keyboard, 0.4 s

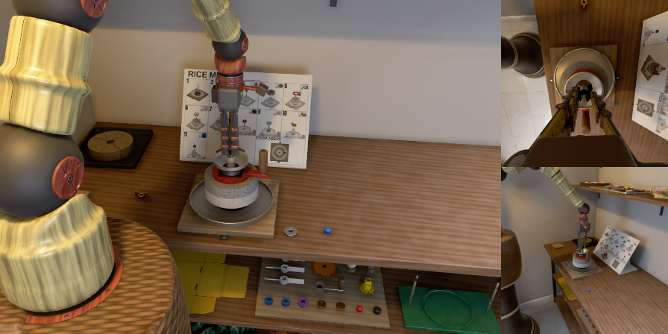R -45 636 1096, 0 100 -1, 11 1 99, 26. Base. Camera 840, 1 54 84, 100 -1 0

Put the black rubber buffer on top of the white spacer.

> f10 z18
